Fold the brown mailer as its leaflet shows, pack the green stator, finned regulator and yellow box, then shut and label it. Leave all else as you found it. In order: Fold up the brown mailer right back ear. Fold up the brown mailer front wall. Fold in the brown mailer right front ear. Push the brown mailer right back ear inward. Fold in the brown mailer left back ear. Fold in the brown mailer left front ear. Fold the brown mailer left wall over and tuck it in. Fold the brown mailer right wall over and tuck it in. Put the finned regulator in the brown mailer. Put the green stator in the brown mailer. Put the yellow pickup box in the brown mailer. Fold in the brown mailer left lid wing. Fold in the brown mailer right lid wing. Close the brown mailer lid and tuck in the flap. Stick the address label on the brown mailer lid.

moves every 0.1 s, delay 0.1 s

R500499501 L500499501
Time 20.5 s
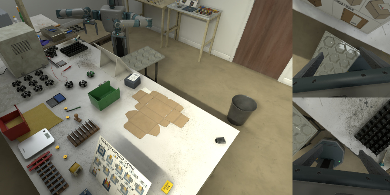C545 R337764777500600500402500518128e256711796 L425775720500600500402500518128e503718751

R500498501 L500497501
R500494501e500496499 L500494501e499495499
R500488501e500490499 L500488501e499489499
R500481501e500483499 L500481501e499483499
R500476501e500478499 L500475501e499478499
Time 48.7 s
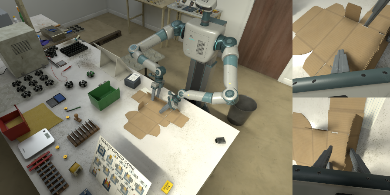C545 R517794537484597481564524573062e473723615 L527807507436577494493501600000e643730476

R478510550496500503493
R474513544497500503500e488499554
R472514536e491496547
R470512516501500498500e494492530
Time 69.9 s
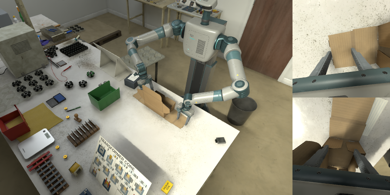C545 R505790541525594478567500575090e466718637 L570809484496600504427495568072e648705469

L493500506
L494497505
L494493505
L492483507
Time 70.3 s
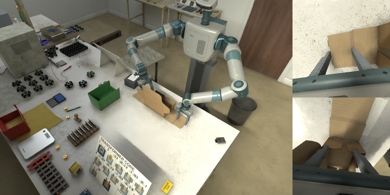C545 R505790541525594478567500574090e466718637 L570809484497600503427496568073e647705469

L490474509
L485468513501500502507
L481467516e491483499
L477471521502501502500e486485500
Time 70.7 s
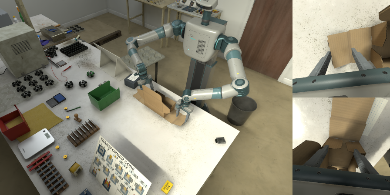C545 R505790541525594478567500574090e466718637 L568798486497600502426497568073e646700469

L475477522502501502490e484489501
L481489517
L488501509502501503465
L496512502500500507500
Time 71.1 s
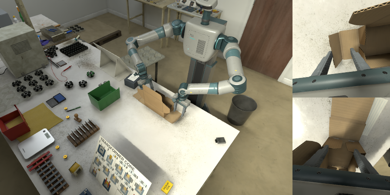C545 R505790541525594478567499575090e466719637 L562791491498600502427497568035e641696469

L500522498497500510465
L503525496497500509500
L504527494498500504500
hold
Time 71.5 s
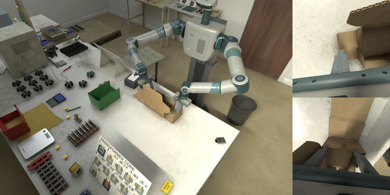C545 R505790541526594478566499575091e466719637 L562790492488599499427492568000e645696468

L505527494499500499500
hold
hold
hold
